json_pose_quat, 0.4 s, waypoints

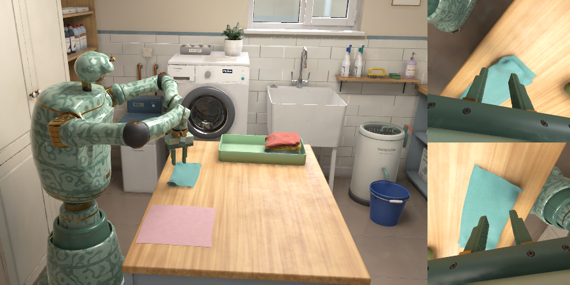R 489 -67 97, -4 6 -100, -87 -49 0, 36. L 451 107 97, 4 -6 -100, 88 47 1, 36. Base. Camera 702 -1603 778, -4 93 -36, 100 5 1
{"right": {"position": [0.489, -0.067, 0.097], "rotation": [0.017, -0.862, 0.506, 0.033], "gripper": 0.036}, "left": {"position": [0.451, 0.107, 0.097], "rotation": [0.034, 0.512, 0.858, -0.017], "gripper": 0.036}, "base": [0.000, 0.000, 0.000]}

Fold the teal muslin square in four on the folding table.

{"right": {"position": [0.528, -0.039, 0.096], "rotation": [0.018, -0.954, 0.295, 0.059]}, "left": {"position": [0.448, 0.073, 0.097], "rotation": [0.062, 0.303, 0.951, -0.020]}}
